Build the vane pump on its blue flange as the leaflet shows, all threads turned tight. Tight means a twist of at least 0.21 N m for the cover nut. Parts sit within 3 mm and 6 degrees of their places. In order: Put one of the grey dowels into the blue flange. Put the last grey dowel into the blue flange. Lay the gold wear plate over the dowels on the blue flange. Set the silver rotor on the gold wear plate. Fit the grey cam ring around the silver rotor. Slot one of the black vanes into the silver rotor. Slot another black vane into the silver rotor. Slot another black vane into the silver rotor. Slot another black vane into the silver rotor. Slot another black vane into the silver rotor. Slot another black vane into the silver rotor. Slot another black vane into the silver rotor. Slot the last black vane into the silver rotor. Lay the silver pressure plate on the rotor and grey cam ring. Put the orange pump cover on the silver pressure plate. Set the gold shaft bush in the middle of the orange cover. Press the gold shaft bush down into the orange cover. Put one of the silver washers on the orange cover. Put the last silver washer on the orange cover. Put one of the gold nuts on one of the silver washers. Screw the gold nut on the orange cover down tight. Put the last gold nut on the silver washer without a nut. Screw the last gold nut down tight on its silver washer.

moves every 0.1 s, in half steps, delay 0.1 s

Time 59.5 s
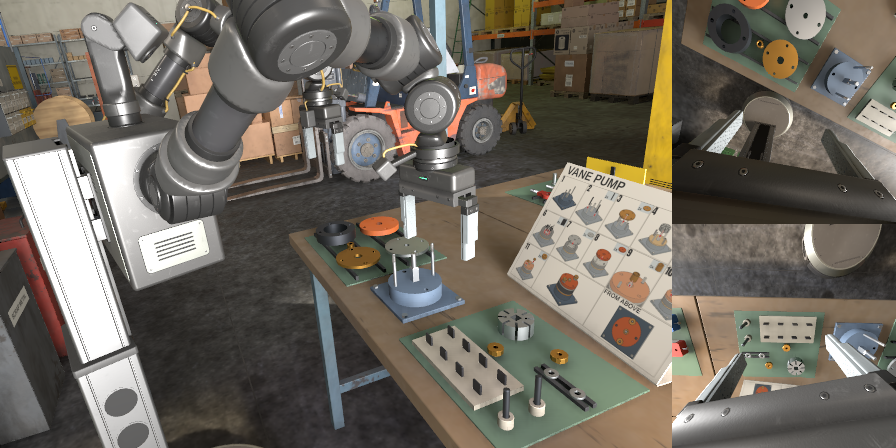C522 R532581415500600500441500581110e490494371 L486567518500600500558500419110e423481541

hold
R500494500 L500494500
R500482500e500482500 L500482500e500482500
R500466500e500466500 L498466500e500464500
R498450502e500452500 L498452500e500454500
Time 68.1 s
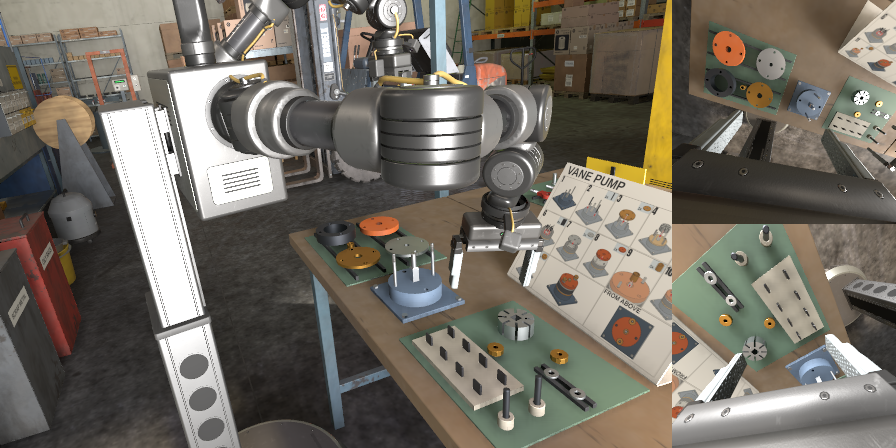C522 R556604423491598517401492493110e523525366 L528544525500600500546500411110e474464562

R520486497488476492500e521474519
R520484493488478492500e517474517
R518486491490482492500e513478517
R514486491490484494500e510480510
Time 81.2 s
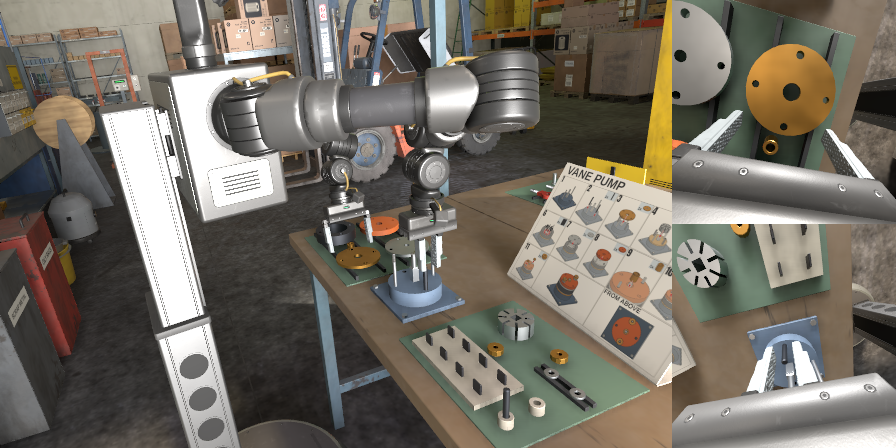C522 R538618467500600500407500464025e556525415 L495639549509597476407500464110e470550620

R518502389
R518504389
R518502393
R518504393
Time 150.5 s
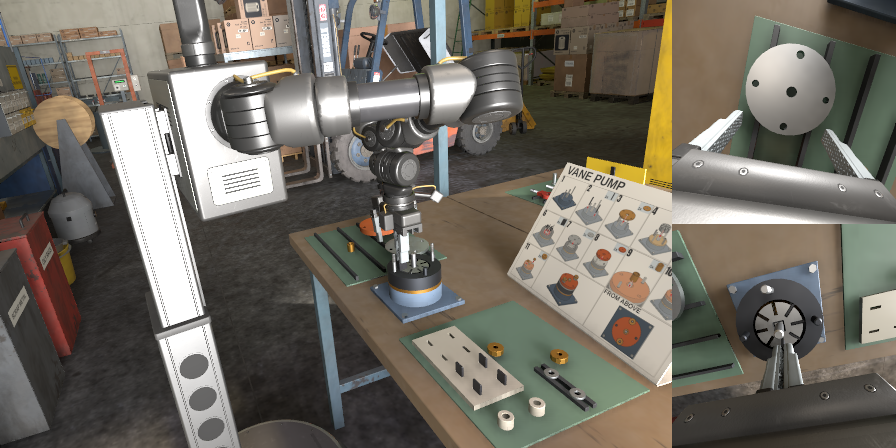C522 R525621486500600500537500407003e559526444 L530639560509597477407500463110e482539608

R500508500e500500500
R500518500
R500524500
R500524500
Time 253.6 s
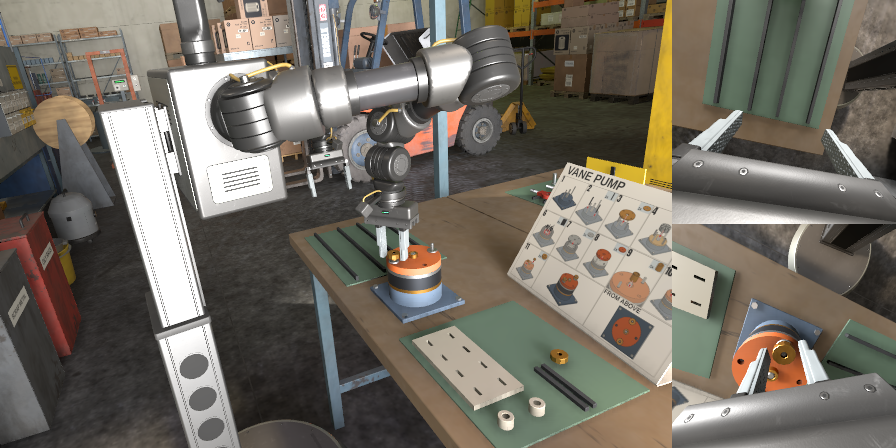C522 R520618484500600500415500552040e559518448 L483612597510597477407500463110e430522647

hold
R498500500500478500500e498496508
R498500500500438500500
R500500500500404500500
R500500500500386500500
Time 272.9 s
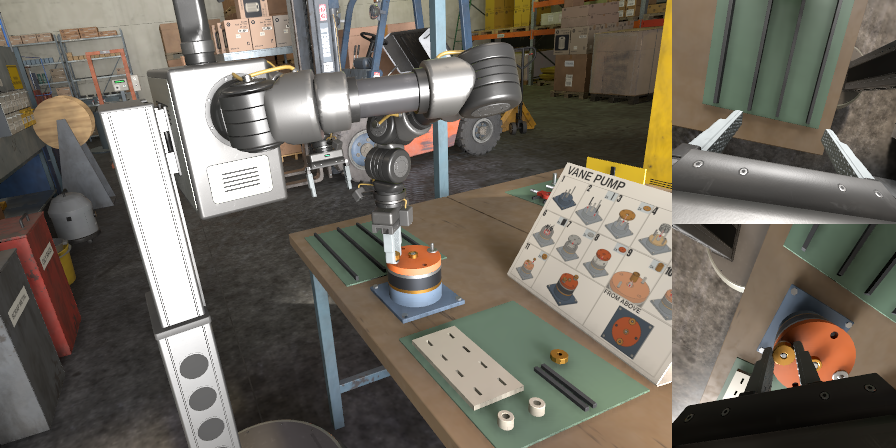C522 R520619484500600500553500585028e559523446 L483612597510597477407500463110e430522647

R500500500500620500500e498492508
R500500500500620500500
R500500500500620500500
R500500500500618500500
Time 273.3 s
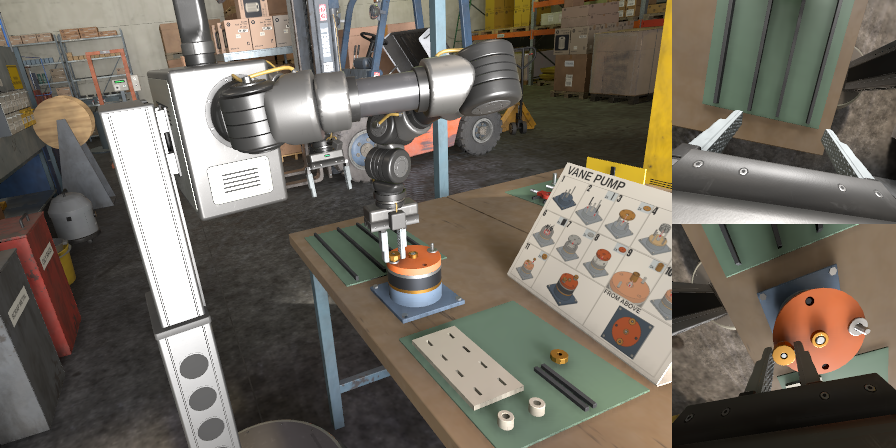C522 R520619484500600500598500518028e559522446 L483612597510597477407500463110e430522647

R500500500500620500500e498494510
R500500500500618500500
R500500500500620500500
R500500500500622500500
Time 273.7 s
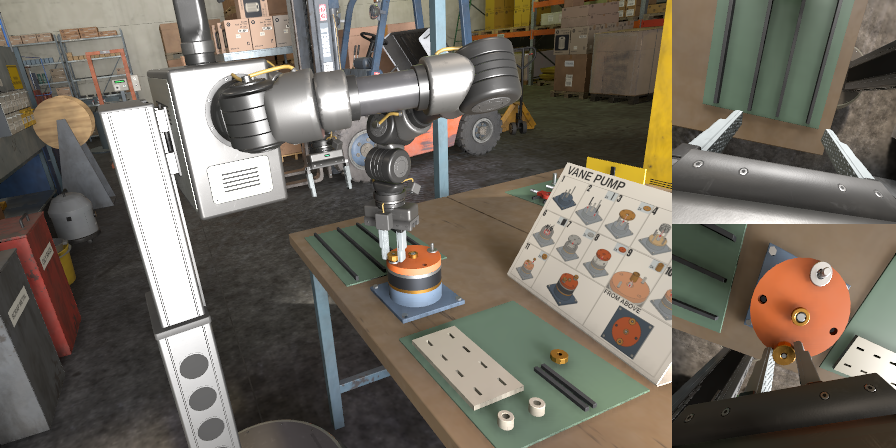C522 R520619484500600500580500440028e559522447 L483612597510597477407500463110e430521647

R500500500500620500500e500490504
R500500500500620500500
R500500500500620500500
R500500500500620500500
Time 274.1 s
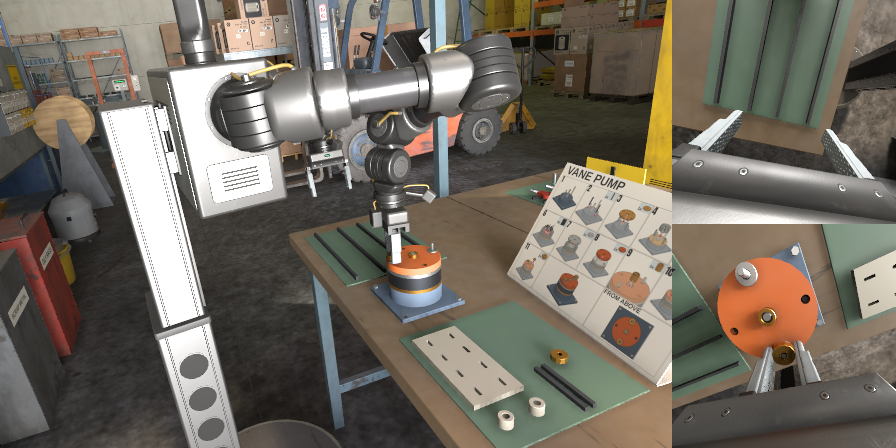C522 R520619484500600500509500400028e559520447 L483612597510597477407500463110e430521647

R500500500500618500500
R500500500500620500500e498492508
R500500500500620500500
R500500500500620500500
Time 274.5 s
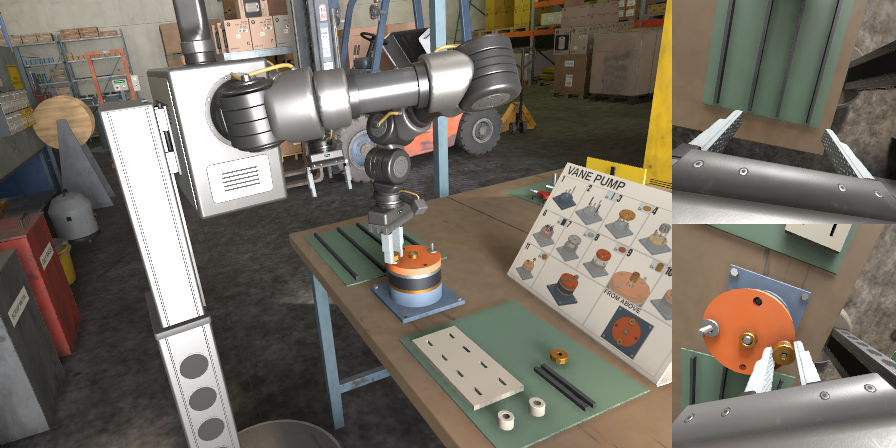C522 R520619484500600500431500427028e559520448 L483612597510597477407500463110e430522647

R500500500500614500500
R500500500500604500500e500494504
R500500500500580500500
R500500500500542500500
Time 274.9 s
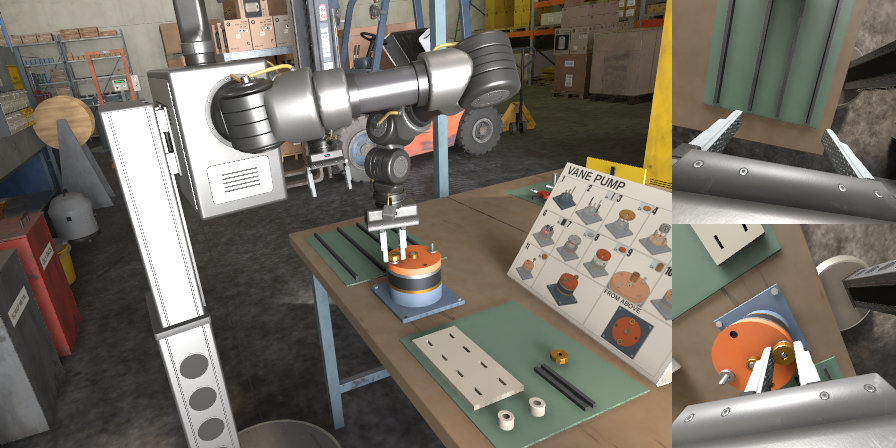C522 R520619484500600500400500497028e559519448 L483612597510597477407500463110e430522647

R500500500500514500500
hold
hold
R498500500500520500500
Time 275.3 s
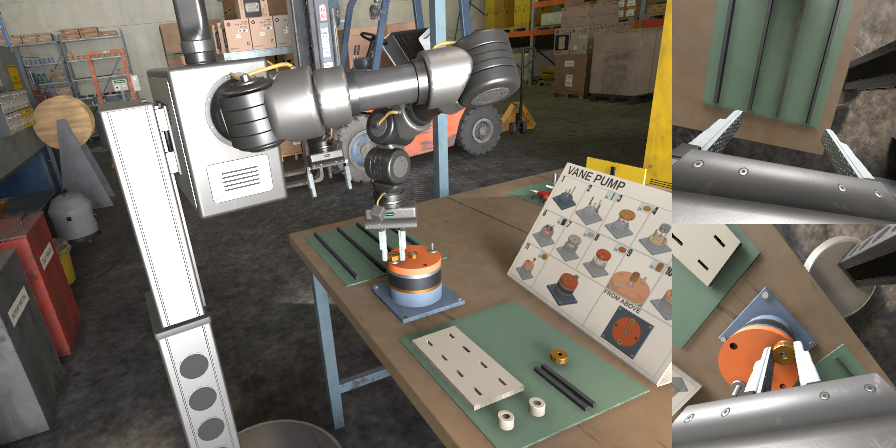C522 R520619484500600500401500514028e559519449 L483612597510597477407500463110e430521647

R498500500500536500500
R498500500500544500500
R498500500500542500500
R498500500500530500500
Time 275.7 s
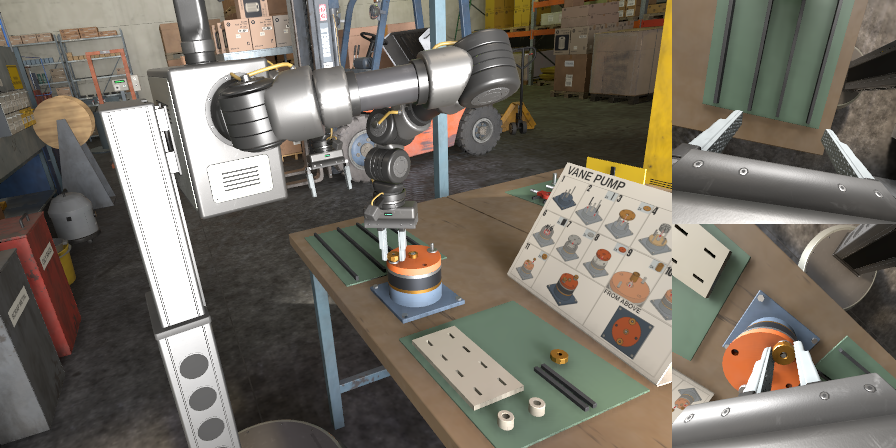C522 R520619484500600500406500535029e559519449 L483612597509597477407500463110e430521647

hold
hold
hold
R498500500500502500511
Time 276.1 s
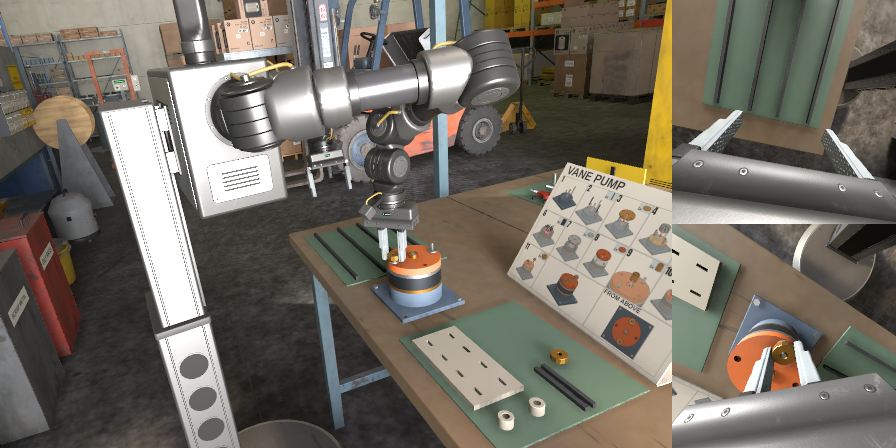C522 R520619484501600500410501543029e559519449 L483612597510597477407500463110e430521647

hold
hold
hold
hold
hold
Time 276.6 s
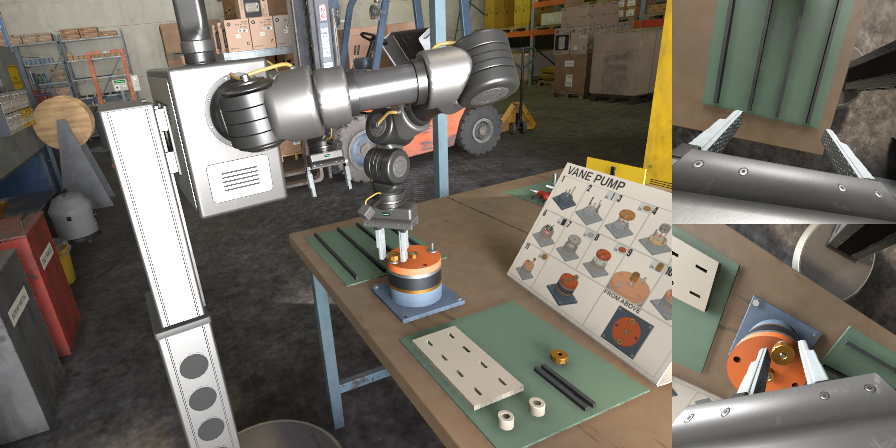C522 R520619484501600500410501544040e559519449 L483612597510597477407500463110e430521647

R500484498
R500466498500498500500
R504460496500484500500e499456484
R512466490500466500500e499464470
R533482469500440500500e501484434
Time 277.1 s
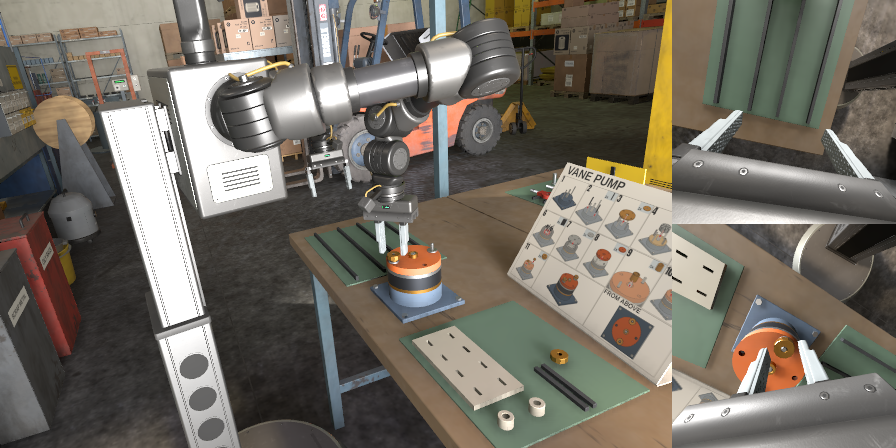C522 R520614483500600500408500540040e558514448 L483612597510597477407500463110e430521647

R556498448500420500504e500502398
R573514431500410500500e495512374
R581522421500410500500
R583526419500416500500
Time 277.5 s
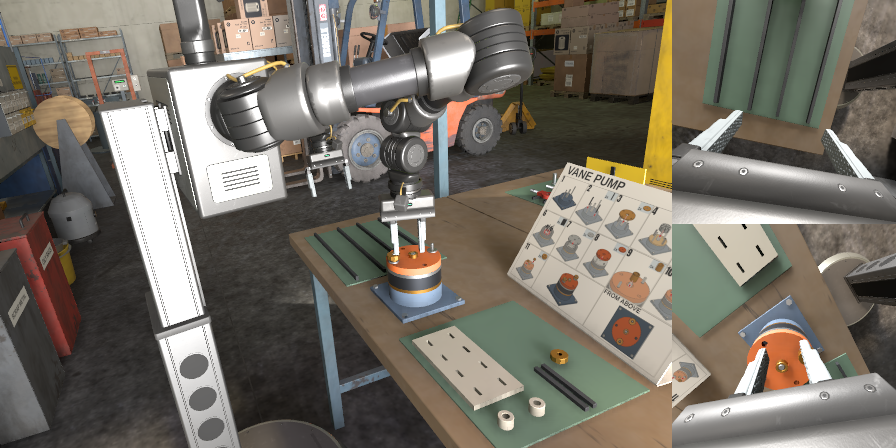C522 R530612475500600500400500491044e558513430 L483612597510597477407500463110e430521647

R583528421500422500500
R583532423500426498500e468538397
R583534421500428498500
R583536421500430498500
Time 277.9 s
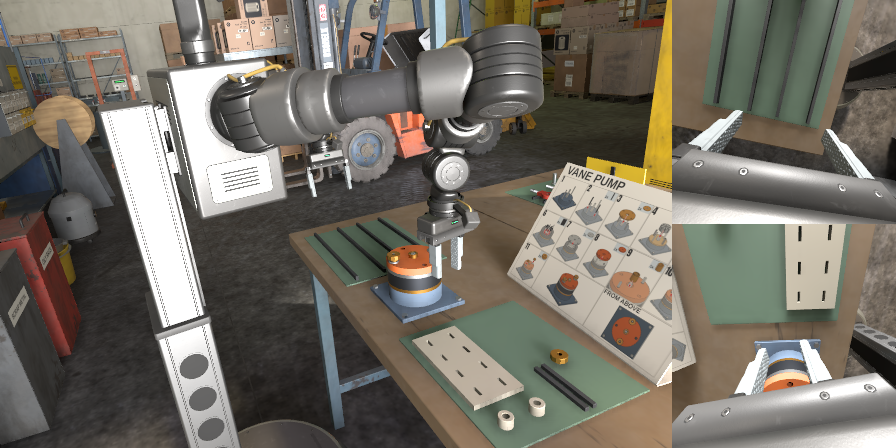C522 R547618459500600501420500440044e552519406 L483612597510597477407500463110e430522647

R583536423500432498500
R581538423498434498500e478530455
R581538425498434498500e483526469 Le500502500
R581540425500436500500e491520484
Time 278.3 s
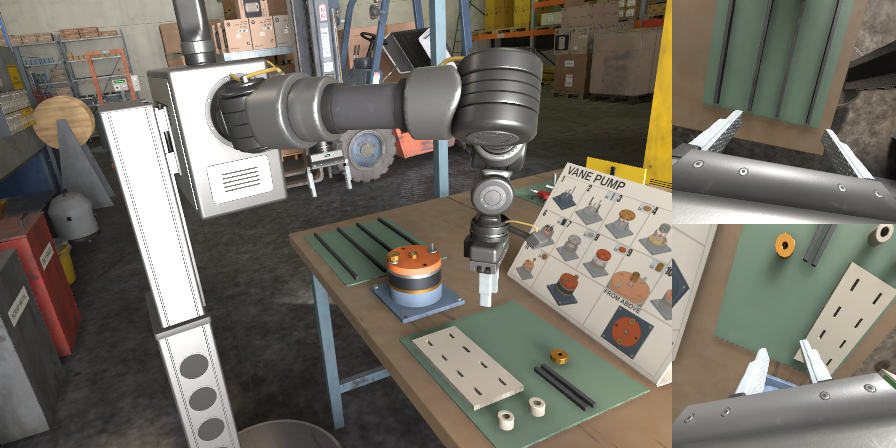C522 R564626442500600500456500410044e547524393 L483612597510597477407500463110e430522647

R583540427500438498500e492524492
R577544431500456498500
R569544437500476498500
R548538458
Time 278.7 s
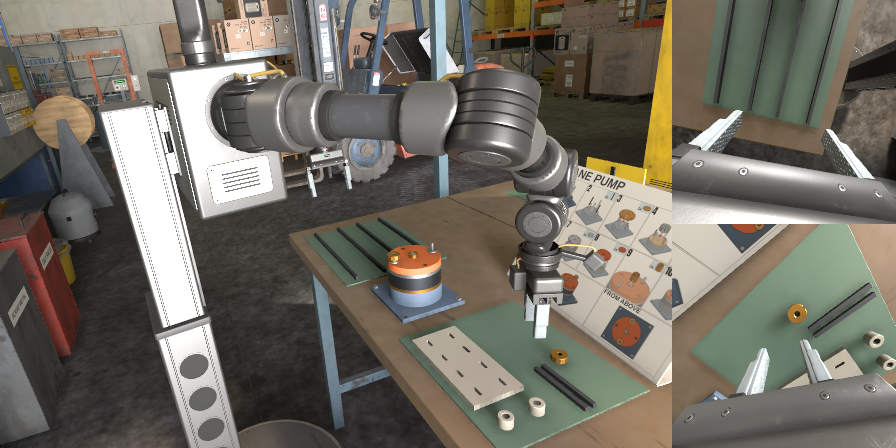C522 R580634427500600500494500400044e545530391 L483612597510597477407500463110e430522647

R525530479
R508518496
hold
hold
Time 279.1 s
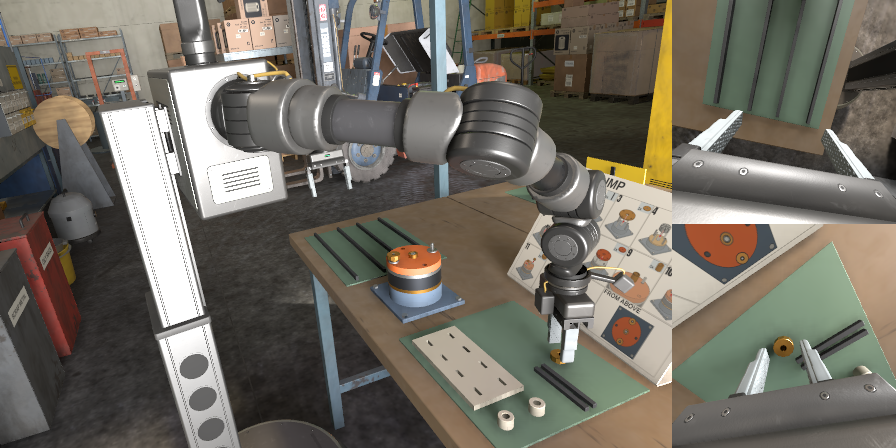C522 R587641421500600500498500400044e546533393 L483612597510597477407500463110e430522647

R500498500500498500500
hold
R500500500
hold
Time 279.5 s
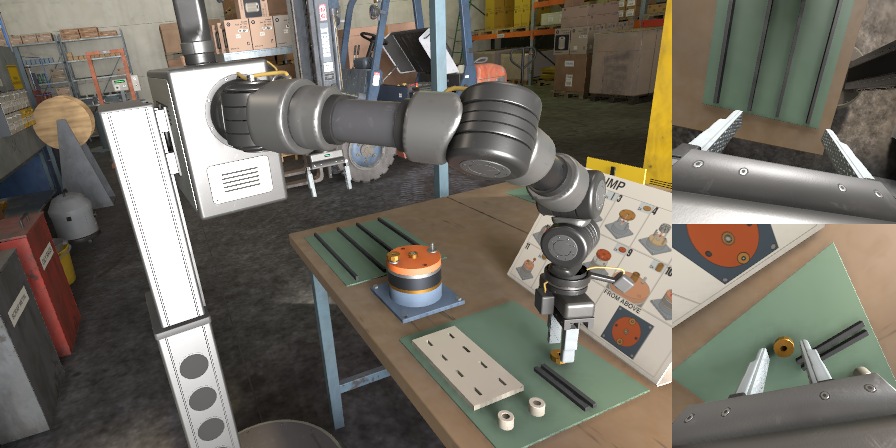C522 R587641421500600500499500400044e546533393 L483612597510597477407500463110e430522647

R498504500
R500512500500498500500
R500520500
R500524500500498500500
R500518500
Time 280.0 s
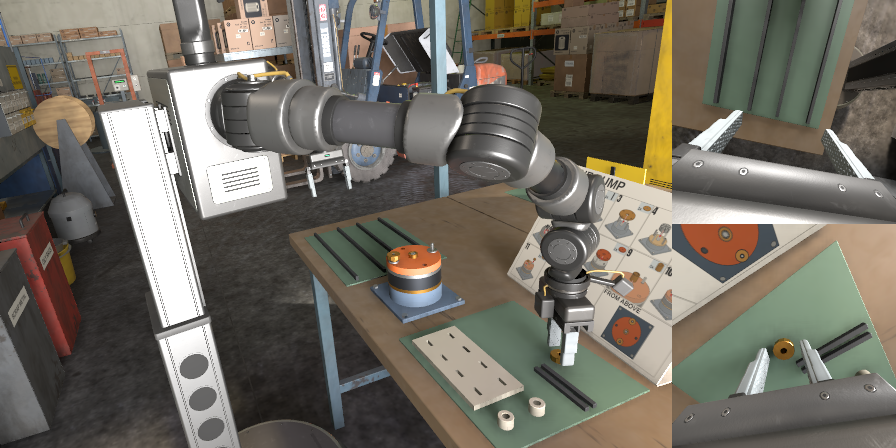C522 R587644421500600500500500400044e547535395 L483612597510597477407500463110e430522647

R500508500
hold
hold
R500500500500500500460
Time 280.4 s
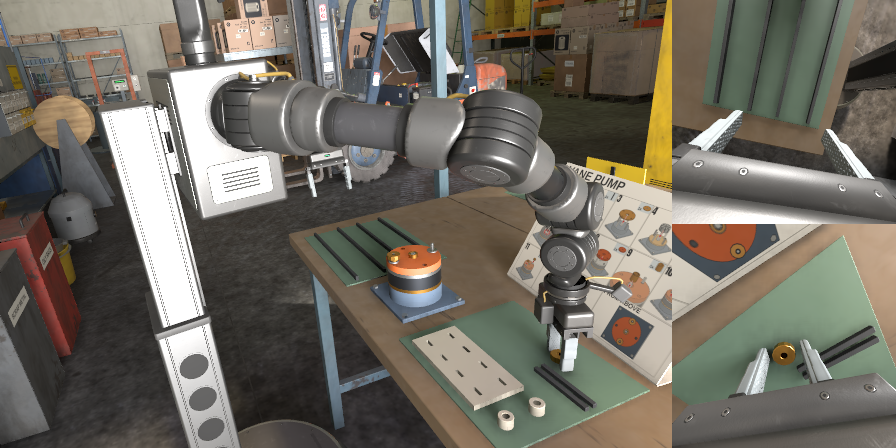C522 R587645421500600500500500400044e547536395 L483612597510597477407500463110e430522647

R500500500500500500460
R500500500500500500460
R500500500500500500471
hold
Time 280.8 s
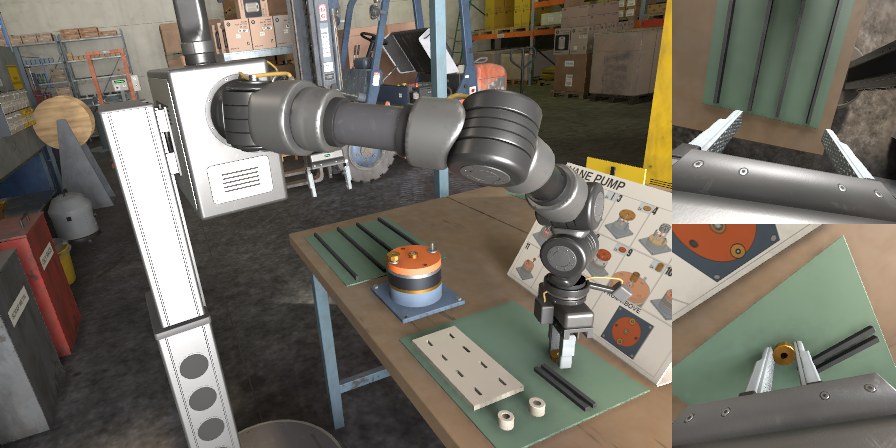C522 R587645421500600500500500400028e547536395 L483612597510597477407500463110e430522647

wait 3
R496490504500496500500
R492480512500490500500
R479464537500482500500
R461452563500476500500
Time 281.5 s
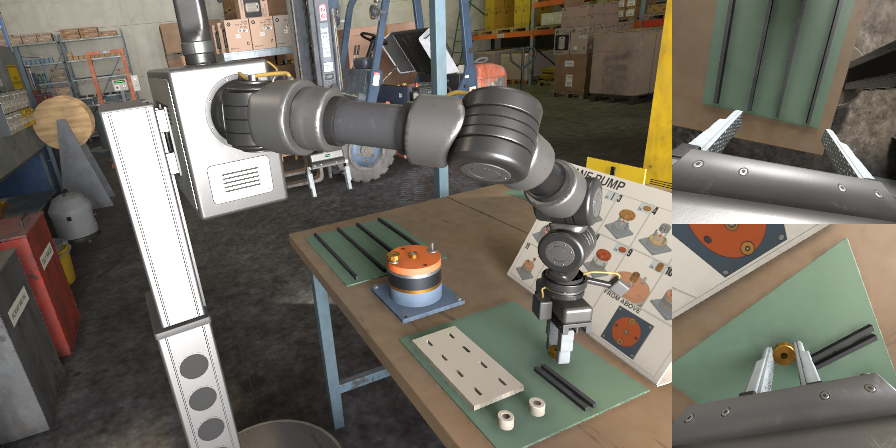C522 R586643423500600500505500400028e547535394 L483612597509597477407500463110e430522647

R449444584500472500500
R444446592500474500500
R444450596500476500500e519470533
R442452594500478502500
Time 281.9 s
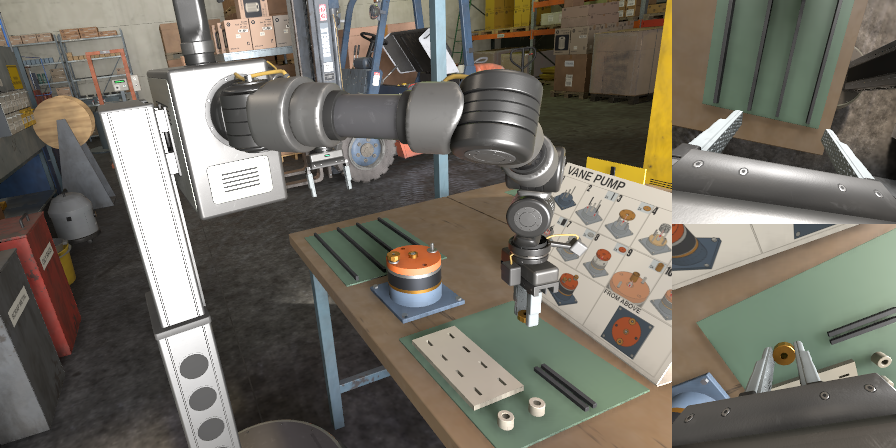C522 R576632440501600500523500403028e548530395 L483612597510597477407500463110e430522647

R442452594500478502500
R442454596500478502500
R442454596500478500500
R442456596500478500500e525474575
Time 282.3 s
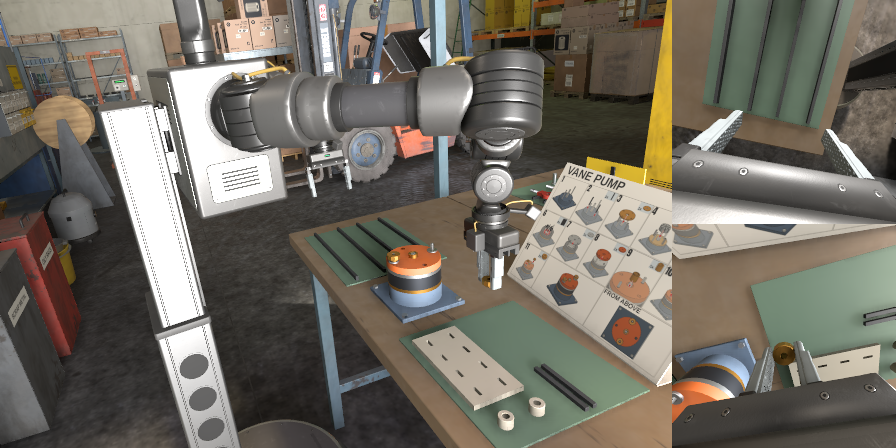C522 R564623459500600500537500407028e552525405 L483612597509597477407500463110e430522647

R440458596500476502500e523470585
R442458596500476502500
R442460596500476500500
R442464594500474500500
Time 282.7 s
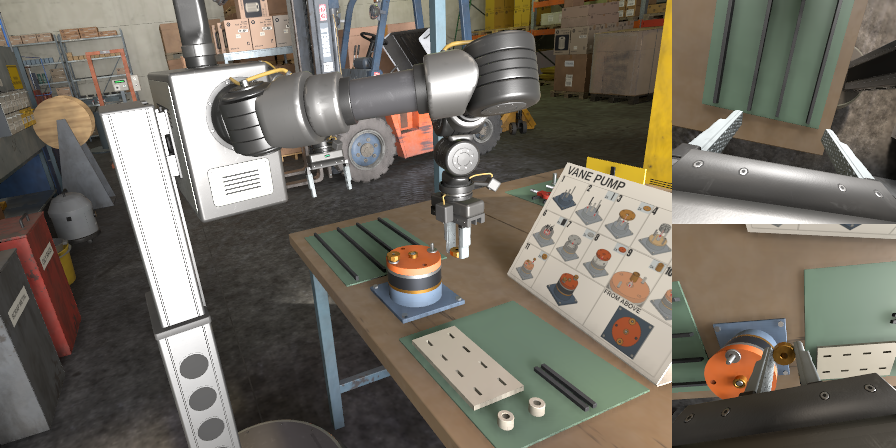C522 R552614478500600500552500415028e557519422 L483612597510597477407500463110e430522647

R451478578500472500500
R466490557500474502500
R483508529502484502500
R494520510
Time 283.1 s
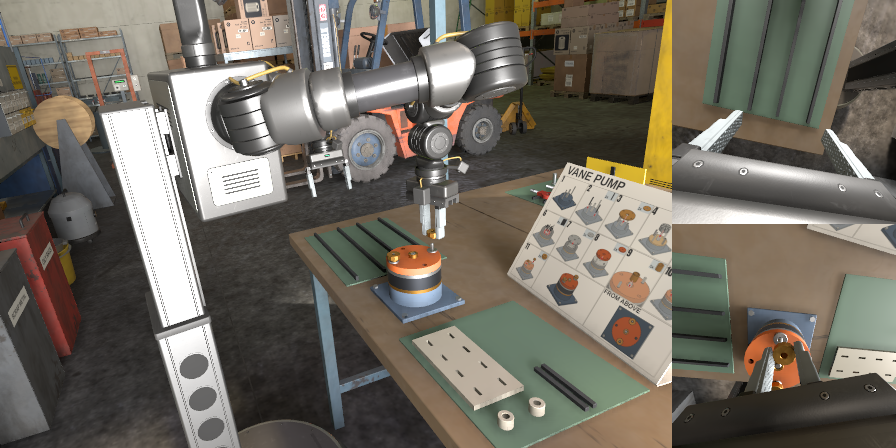C522 R543610493500600499567500426028e559516439 L483612597510597477407500463110e430522647

R500518500502498500500
hold
R500500500
hold
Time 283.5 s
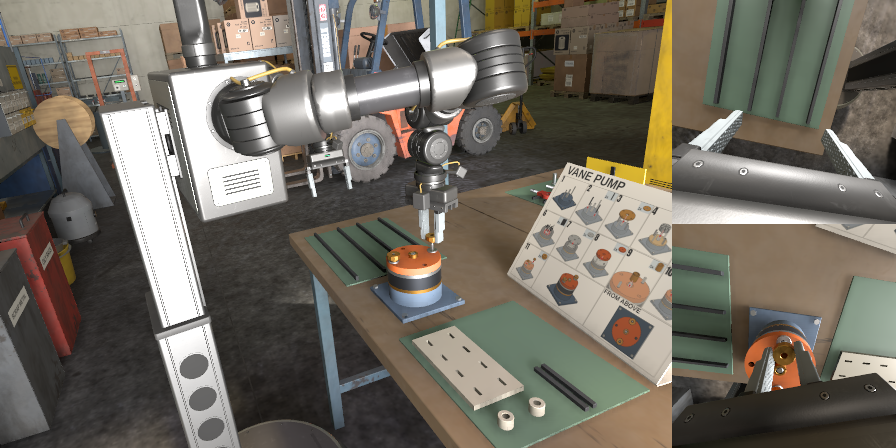C522 R543613493500600501568501427028e559518440 L483612597509597477407500463110e430522647

hold
R500504498
R500510498
R500514500
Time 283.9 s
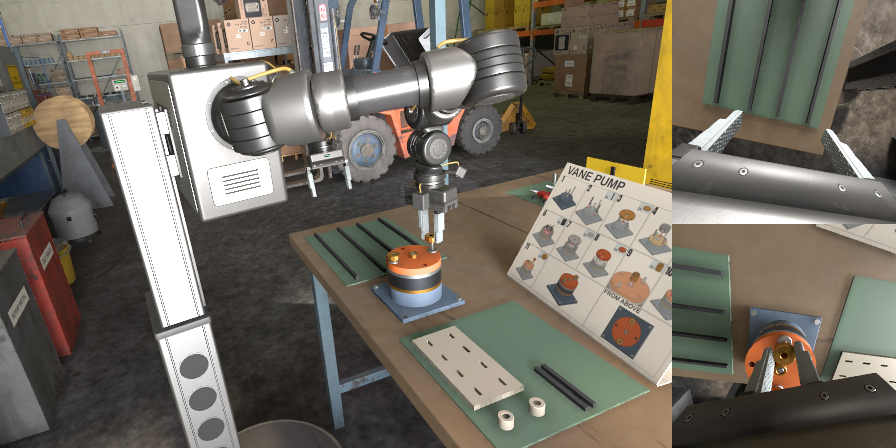C522 R543614493500600500568500427028e559519440 L483612597510597477407500463110e430522647

R498514502
R498516500
R498518500
R498512500
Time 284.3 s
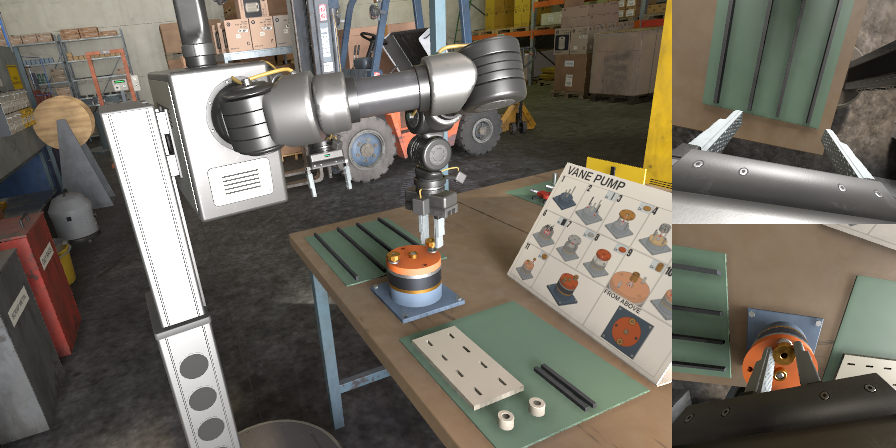C522 R543617493501600500568500427028e559521441 L483612597510597477407500463110e430522647

hold
hold
hold
R498506500500540500500
R498506500500582500500
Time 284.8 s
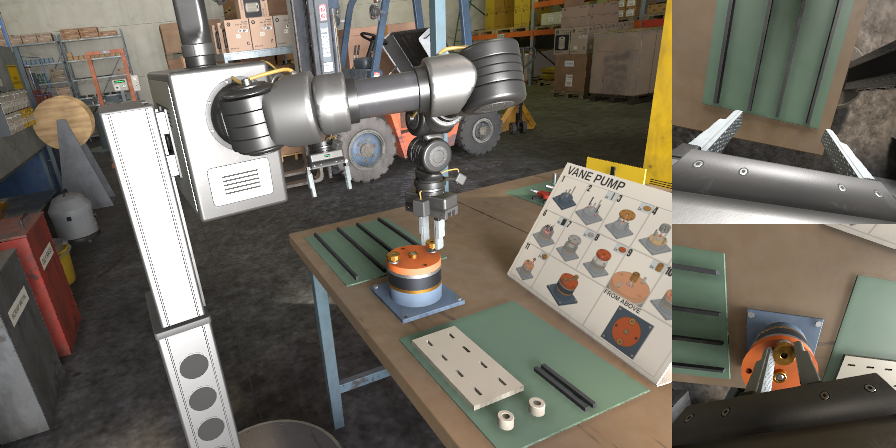C522 R543617493501600500568500427028e559522441 L483612597510597477407500463110e430522647

R498506500500610502500
R498506500500616502500e500508500
R498506500500620500500
R498506502500622500500e502504500
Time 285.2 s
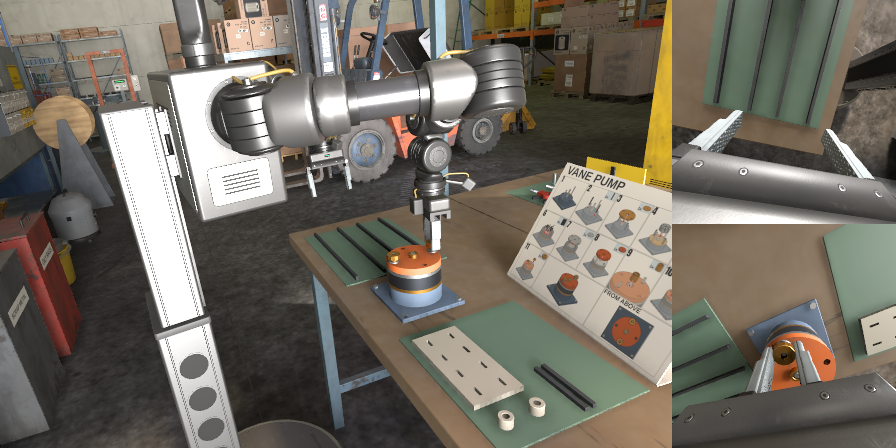C522 R543617493500600500509500400028e559523441 L483612597510597477407500463110e430522647

R498506502502620502500e500492500
R498506502502620500500
R498506502502620500500
R498506502502620500500
